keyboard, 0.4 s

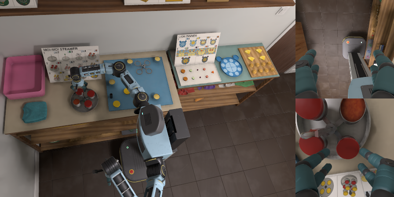R -330 1495 779, 0 100 0, -100 0 1, 59, tips 18 -37 131, 19 37 131, -19 37 131, -19 -37 131. L -35 1259 139, 0 100 0, -21 0 98, 112, tips 19 66 131, 19 -66 131, -19 -66 131, -19 66 131. Base. Camera 1607, 12 89 43, 99 -14 0

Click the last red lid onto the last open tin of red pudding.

R> d60 r51 w74 e8
